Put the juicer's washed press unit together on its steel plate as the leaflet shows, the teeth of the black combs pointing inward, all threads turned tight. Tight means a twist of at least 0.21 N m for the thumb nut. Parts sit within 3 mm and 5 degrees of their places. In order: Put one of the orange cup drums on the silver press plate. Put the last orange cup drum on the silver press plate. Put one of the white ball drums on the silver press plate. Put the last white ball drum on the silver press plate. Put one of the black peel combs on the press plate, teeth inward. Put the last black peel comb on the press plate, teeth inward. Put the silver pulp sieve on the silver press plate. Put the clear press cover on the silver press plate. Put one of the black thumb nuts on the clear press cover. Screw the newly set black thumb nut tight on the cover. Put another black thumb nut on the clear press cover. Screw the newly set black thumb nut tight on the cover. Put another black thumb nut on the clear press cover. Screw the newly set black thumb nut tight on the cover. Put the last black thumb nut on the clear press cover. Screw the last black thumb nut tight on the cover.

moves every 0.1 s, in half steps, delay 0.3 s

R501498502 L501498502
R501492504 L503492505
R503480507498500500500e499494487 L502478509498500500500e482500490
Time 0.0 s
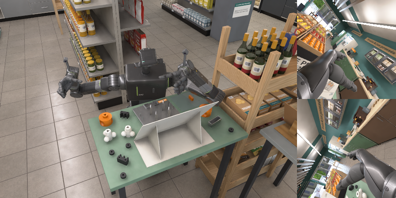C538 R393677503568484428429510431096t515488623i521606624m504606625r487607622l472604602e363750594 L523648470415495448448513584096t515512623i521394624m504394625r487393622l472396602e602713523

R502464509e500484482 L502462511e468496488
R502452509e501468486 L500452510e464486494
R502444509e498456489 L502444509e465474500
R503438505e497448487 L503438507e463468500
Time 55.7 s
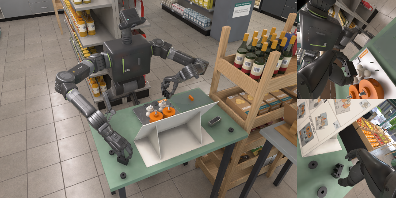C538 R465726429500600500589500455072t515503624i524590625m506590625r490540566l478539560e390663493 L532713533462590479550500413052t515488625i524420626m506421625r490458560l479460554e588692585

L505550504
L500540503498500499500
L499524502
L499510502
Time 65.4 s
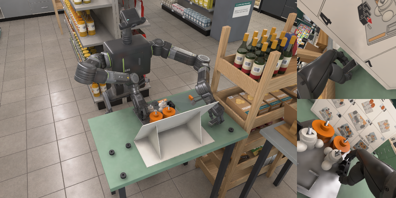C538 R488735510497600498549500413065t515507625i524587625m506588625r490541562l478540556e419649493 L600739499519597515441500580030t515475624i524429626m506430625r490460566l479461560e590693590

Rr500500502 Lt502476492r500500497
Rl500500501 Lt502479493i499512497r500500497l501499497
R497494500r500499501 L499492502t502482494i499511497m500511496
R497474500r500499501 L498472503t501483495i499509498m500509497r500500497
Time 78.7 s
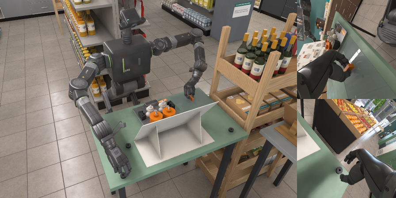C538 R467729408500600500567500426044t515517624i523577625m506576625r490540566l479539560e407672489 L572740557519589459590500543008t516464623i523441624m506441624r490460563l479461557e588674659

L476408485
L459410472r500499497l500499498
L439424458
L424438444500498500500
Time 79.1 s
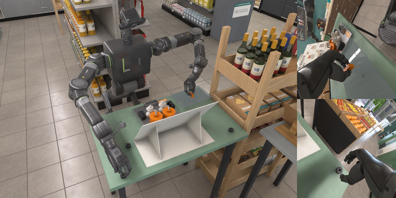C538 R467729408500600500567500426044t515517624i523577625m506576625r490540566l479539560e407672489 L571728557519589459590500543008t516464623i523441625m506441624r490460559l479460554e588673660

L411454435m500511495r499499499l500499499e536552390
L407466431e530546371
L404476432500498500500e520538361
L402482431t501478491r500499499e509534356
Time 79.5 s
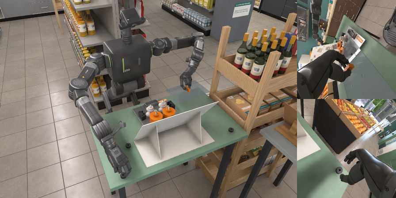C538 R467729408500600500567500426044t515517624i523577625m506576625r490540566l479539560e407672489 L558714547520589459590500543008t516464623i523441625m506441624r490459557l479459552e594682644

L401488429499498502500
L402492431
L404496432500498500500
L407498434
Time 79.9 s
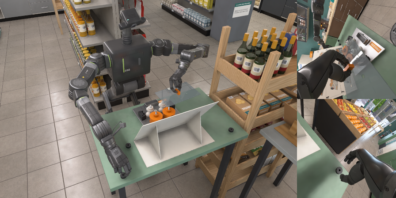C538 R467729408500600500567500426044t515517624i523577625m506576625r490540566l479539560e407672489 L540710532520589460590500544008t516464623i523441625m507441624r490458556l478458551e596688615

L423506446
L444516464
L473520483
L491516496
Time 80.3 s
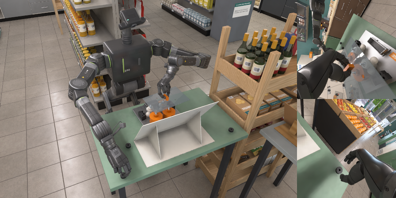C538 R467729408500600500567500426044t515517624i523577625m506576625r490540566l479539560e407672489 L523710519521589460589499545008t516464623i523441625m507441624r490458556l478458551e592691594

L500508503
L501502506499500502500
L500498503
hold
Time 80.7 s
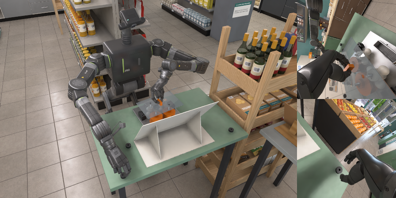C538 R467729408500600500567500426044t515517624i523577625m506576625r490540566l479539560e406671489 L515714514521589460589499545008t516464623i523441625m507441624r490458556l478458551e587694585

hold
hold
hold
L502496504
L504496505
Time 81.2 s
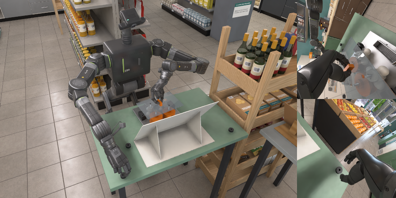C538 R467729408500600500567500426044t515517624i523577625m506576625r490540566l479539560e407671489 L515714514520589460589500545008t516464623i523441625m507441624r490458556l478458551e587694585

hold
hold
hold
L500504503500502503500
L502510504498502506500
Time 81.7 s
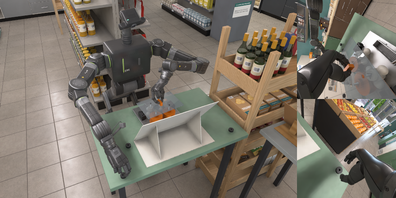C538 R467729408500600500567500426044t515517624i523577625m506576625r490540566l479539560e407672489 L516714514520589460589500545008t516464623i523441625m507441624r490458556l478458551e588694586

L503512502499502504500
L500512503
L499514502
L499516502
L500518503
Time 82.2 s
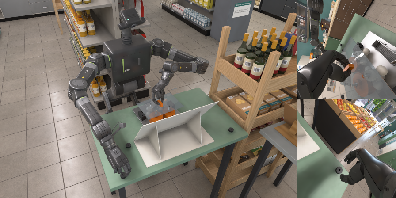C538 R467729408500600500567500426044t515517624i523577625m506576625r490540566l479539560e407672489 L516716514517590459590502544008t516464623i523441625m507441624r490458556l478458551e588696588

L500520503
L499512504
hold
L500498503
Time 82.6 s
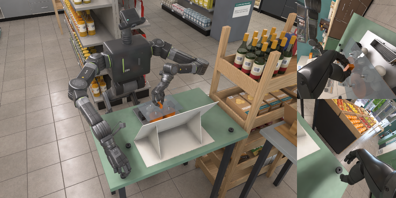C538 R467729408500600500567500426044t515517624i523577625m506576625r490540566l479539560e407672489 L516720514517590460590502544008t516464623i523441625m507441624r490458556l478458551e588698589

hold
hold
R500514503t500501500 L500500503t501489496i499506498m499506498
R500532503t501508499i500497500m500497499r500500499l500500499 Lt500501500i500501500m500501500
R500546503t500503500i500498500m500498500r500500499l501500500 Li500499500m500499500
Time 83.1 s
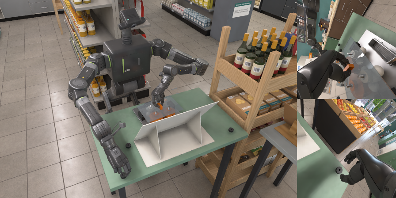C538 R467729408500600500567500426044t515517624i523577625m506576625r490540566l479539560e407672489 L516721514517590459590502544008t516464623i523441625m507441624r490458556l478458551e588699589

R500546503t500503500i500499500 Lt500501500i500498500m500498500
R500540503t501510498i500495499m500495499r500500499l500500499 Lt500501500i500498500m500498500
R500526503t500503500i500496500m500496500r500500501l500500501 Lt500502500i500497500m500497500
R499514502t500502501i500491501m500496501l500500501 Lt500503500i500497500m500497500
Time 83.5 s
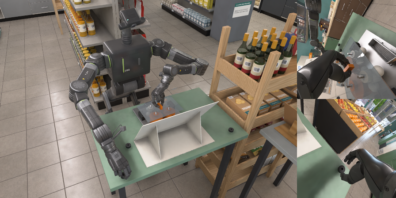C538 R467736408500600500568500426038t515521624i523575625m506574625r490540566l479539559e407675488 L516721514517590459590502544012t516467623i523440625m507440625r490458556l478458551e588699589

Rt499500501i500497501m500497501r500500501l500500501 Lt500503500i500498500r500501501l500501501
Ri500495500m500496500 Lt500503500i500498500m500498500r500503503l500501504
Rt500503499i500497499l500500499 Lr500502506l500501503
Rt501513497i499491498m500494498r500500498l500500498 Lt500502501l501502504
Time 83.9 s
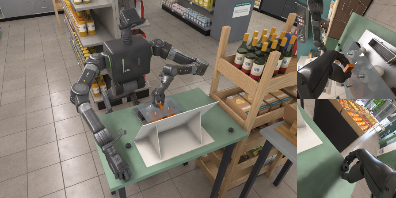C538 R467742407500600500567500426028t515525624i523568626m506569626r490540566l479539560e408678488 L516722514517590460590502544018t515469623i523436625m507436625r490458556l478459551e588699589

Rt502523493i499488497m500490496r500500497l501500497 Lm499499501r500500503l501502503
Rt502523493i499488497m500490496r500500497 Li500499501r500500502l501501503
R500482503t502521493i499488496r500500497l501501497 L502484501r500500502
R501460506t502518495i498489497m500491497r500500497e498472499 L503460502499498502500r500500502l500500502
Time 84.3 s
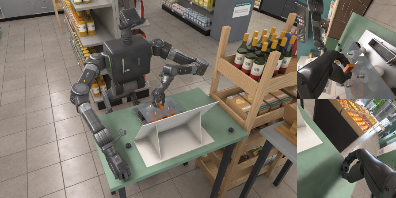C538 R467742407500600500567500426022t515529624i524565625m506566625r490540565l478539558e408678488 L516722514517590459590502544022t515472624i523435625m507435625r490460562l479461556e588699589

R500432510500496500500t502515496i498490498m500493498r500500497l501500498 L516434499501488506500t500506500i500495500m500495500r500500502e508462496
R499406519500492500500t502513497i498492498m500494498r500500497l500500498 L537414497503474512500t500511500i500490500m500489500r500500502
R500394534500482500500t502511497i499493498m500495498l500500498 L566410491502452521500l500500501
R501392556500470500500t502508498i499494498m500497499r500501497l500500498 L595424488500430530500
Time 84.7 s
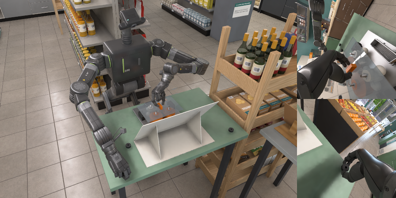C538 R467737408500600500568500426021t515529624i524565625m506566625r490540561l479540555e407676488 L516717514517590459589503545023t515472624i523434626m506434626r490460564l479461558e588697589

R500396577502456501500t501506499i499496499m500498500l500501498 L621438484496414536500
R501404597502444501500t501505499m500499500 L631448484490410540500
R504416610500436500500r499502500e451476516 L628456485484412535500
R508426618500430500500t501505499i499496499l500500501e461482516 L629462480483414530500
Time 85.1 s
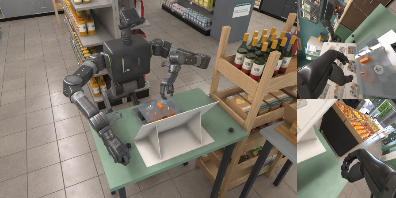C538 R467714418500600500581500441023t515528624i524565626m506566625r490541558l479540553e398665491 L535699512515593467558518580044t515483624i523424626m506423626r490460566l478461560e593689597

R520436621502422501500r500501501e484486508 L631472474484418525500
R536450623502414501500t501504499i500497499r500500501e508492499 L634484467487426521500
R556464620503410500500l501500501e534492490 L633496461494438515500
R572480618503406500500e561500481 L630512454501448513500
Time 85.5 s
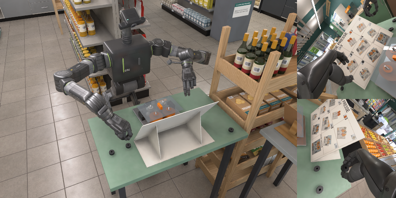C538 R468701438500600499598500478023t515527624i524565626m506566625r490542558l478541552e390661494 L558692508513593466505534594045t515483624i523424626m506423626r490460566l478461560e595689605

R586494613503404500500t501507498i499496499m500498499e587502477 L628524448511460513500
R595506604502406501500t501509498i499495499m500497499r500500499l500500499e611504477 L621536443518472513500
R598512599502408501500t501510498i499494499r500501498l500501498e627508482 L617542439522480514500
R597514594502412501500t501511497i499493498m500496498e635510492 L608548441525486513500
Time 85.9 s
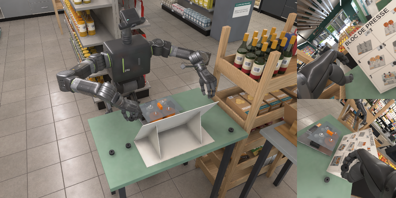C538 R481695464500600499588500547023t515527624i524565625m506566625r490542559l479541553e399660491 L588693499515595471459532585045t515483624i523424626m506423626r490460566l478461560e594690602

R594514592503414500500r500501498e638510505 L601552443523490512500
R593514593501414498500t501509498i499494498m500497499e646506518 L590558449522494511500
R594518594500412500500e657506536 L572568459518494509500
R598516597500410500500t501510497i499493498m500496499e666504558 L550568470512496507500
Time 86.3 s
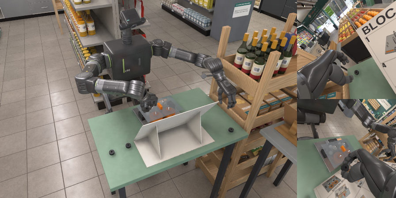C538 R501697483500600500543500590022t515528624i524565625m506566625r490543557l478542552e425661490 L611703488507599488447513584045t515483624i523424626m506423626r490460566l478461560e590687587

R589516588500416500500 L529562481508498503500
R571514572500432500500t501510498 L514556491504500501500
R552514558500448500500t501511497l500500499e601492572 L505548494503500500500
R535522540498462499500t501512497e571486559 L499546494
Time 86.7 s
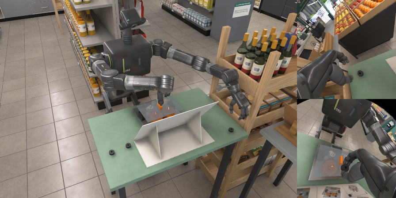C538 R519701499500600500490500600022t515528624i524565625m506566625r490543556l478542551e449662496 L622715482500600498443502582045t515483624i523424626m506423626r490460566l478461560e584685577

R522532524500476497500e548502540 L498544496
R511544513501488498500t501511497e524526518 L497536500
R501550506e507536500 L497518500
R496542502e504530495
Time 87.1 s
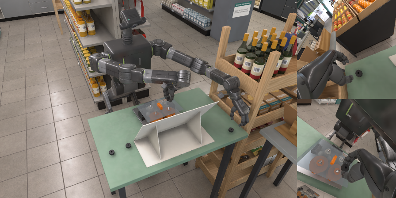C538 R529705510500600499457500590022t515528624i524565625m506565625r490543556l478542551e470661510 L624725481500600500443500582045t515483624i523424626m506423626r490460566l478461560e581688573

R496526502498500499500e502520497
R496510502
R496502502
hold
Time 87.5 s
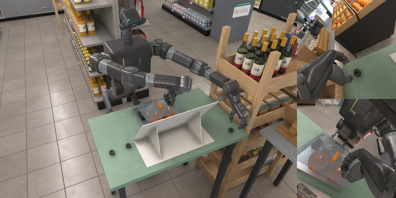C538 R531715511500600500454500589022t515528624i524565625m506566625r490543556l478542551e473667511 L624729481500600500443500582045t515483624i523424626m506423626r490460566l478461560e581690573

hold
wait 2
R493498500 L493496500
R492498501
L493496500
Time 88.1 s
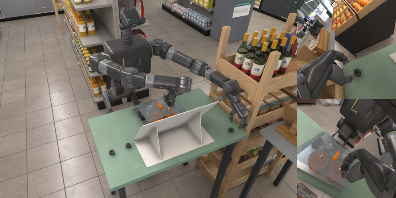C538 R531715511500600500454500589022t515528624i524565625m506566625r490543556l478542551e472667511 L624729481500600500443500582045t515483624i523424626m506423626r490460566l478461560e581690573

hold
R497498500
hold
R496500502
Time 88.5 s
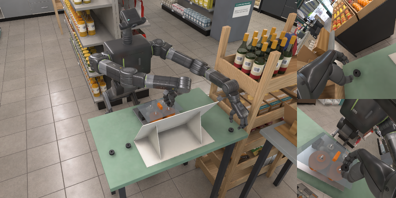C538 R530715511500600500454500589022t515528624i524565625m506566625r490543556l478542551e472667510 L624729480500600500443500582045t515483624i523424626m506423626r490460566l478461560e581690573

R495506504
R494512505
R495516504
R496516502
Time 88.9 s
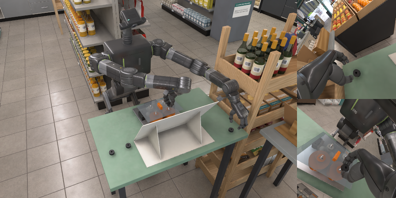C538 R530716511500600500454500589022t515528624i524565625m506566625r490543556l478542551e472668510 L624729480500600500443500582045t515483624i523424626m506423626r490460566l478461560e581690573

R497520500
R497524500500508500500t502514497i498491498m500494498l500500501
R498520499500530500500t503522493i498487496m500490496
R497508500502556501500t504525492i498487496
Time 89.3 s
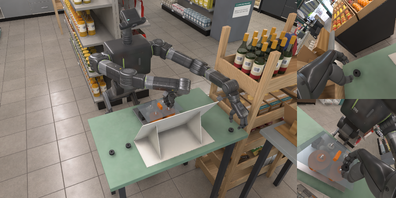C538 R530718511500600500454500589022t515529623i524565625m506566625r490543556l478542551e471669509 L624729481500600500443500582045t515483624i523424626m506423626r490460566l478461560e581690573

R494498501500586500500t503523493i498488496m499492497
R494498501498606499500t503520494i498489497m499493498l501500500
R494496501500616497500t503518494i498490497m500494498
R494496501501616498500t503516495i498491497m500495498e388486453
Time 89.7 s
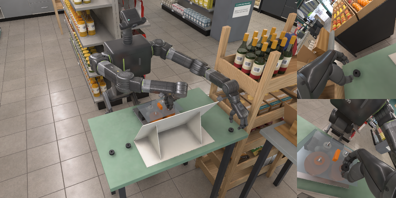C538 R530721511499600500478500598021t515528624i524564625m507564624r490543556l478542551e467671505 L624729480500600500443500582045t515483624i523424626m506423626r490460566l478461560e581690573

R496496499501616498500t503514496i498492498m500496499
R494496501501614498500t503513497i498492498e414444482
R494496501500602497500
R496496502500592497500t503512497
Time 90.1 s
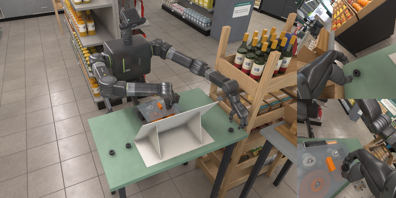C538 R530721511499600500562501578021t515528624i524565625m506565625r490543556l478542551e441669492 L624729480500600500443500582045t515483624i523424626m506423626r490460566l478461560e581690573

R496496502500580500500t503511497e488398526
R496496502500570500500i499492498m501496498
R496498502499564502500t503510497
R493498502500560500500e532414551
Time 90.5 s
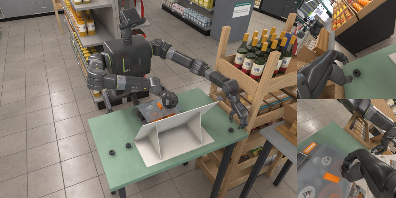C538 R530721511500600501597500524022t515528624i524565625m506565625r490543556l478542551e432652493 L624729480500600500443500582045t515483624i523424626m506423626r490460566l478461560e581690573

R493498502499562502500m500496499e528450536
R495498504499566502500t502512497i498491498m500495499e522492511
R496498502497570500500t502513496i498489497m500493498e522522494
R496498502498576499500e532530494
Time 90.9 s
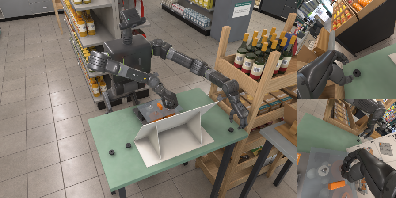C538 R530721511500600501599500487022t515529624i524566626m507566625r490543556l478542551e436637501 L624729480500600500443500582045t515483624i523424626m506423626r490460566l478461560e581690573

R496498502497594500500t503512497
R498498503499608502500
R498498503499616502500
R498498503499610502500t501508498i498493498m500496499e584540524
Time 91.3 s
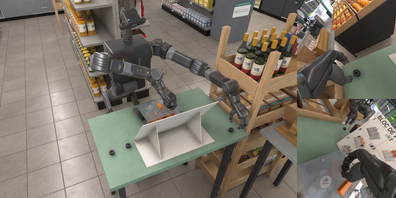C538 R530721511500600501574500433022t515529624i524566626m507566625r490543556l478542551e443639502 L624729480500600500443500582045t515483624i523424626m506423626r490460566l478461560e581690573

R498498503499592502500t500502500i500499500m500499500e566568504
R498498503499560502500t500499500i500501500m500501500e542584486
R495498504499506502500i500502500m500502500e505568474
R496498502499456502500t500498500i500502500m500502500
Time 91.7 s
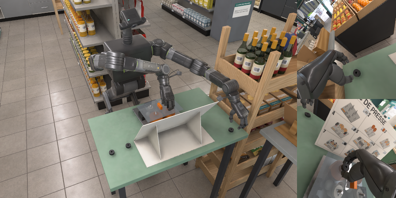C538 R530721511501600501510500401023t516529624i524566626m507566625r490543556l478542551e458645507 L624729481500600500443500582045t515483624i523424626m506423626r490460566l478461560e581690573

R496498499500414500500t500498500i500502500m500502500
R497498500500390500500t500496500i500503500m500504500
R494498501500382500500i500504500r500500501l500500501e402514455
R496496499500382500500i500502500m500501500r500498503l500499501
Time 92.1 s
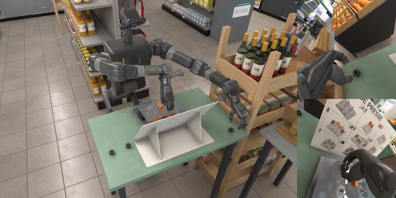C538 R530721511500600500530500405027t515527624i524569626m507569626r490543556l478542551e453653500 L624729480500600500443500582045t515483624i523424626m506423626r490460566l478461560e581690573

R496496499500392497500r500499503l501498505e421516472
R498498499500404497500t500499500i499499499r500498506l500499503
R498498499501414498500l500499502
R498496499501418498500r500500504l501498503
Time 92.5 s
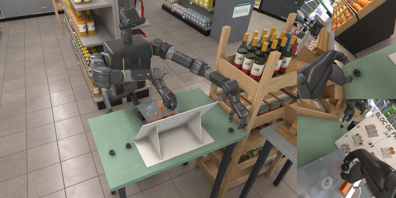C538 R529721511499600500589501455033t515524624i524572626m507571625r490542559l478540553e435657493 L624729480500600500443500582045t515483624i523424626m506423626r490460566l478461560e581690573

R498496499501422498500r500500502
R498496499498420499500r500500502e506582489
R498498499498414499500l500500501e526610495
R497500498500408500500r500500502
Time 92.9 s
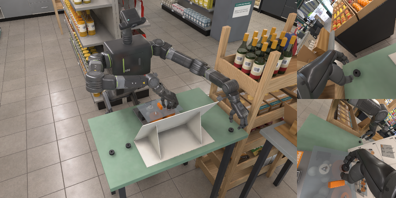C538 R529721511500600500599500511033t515523624i524571625m507571625r490541564l479538557e430663490 L624729480500600500443500582045t515483624i523424626m506423626r490460566l478461560e581690573

R497500498500398500500l500501501
R499498502498388499500m500499500l500501502
R499500504500380500500t500504500i500496500m500495500
R500498503500378500500m500495500
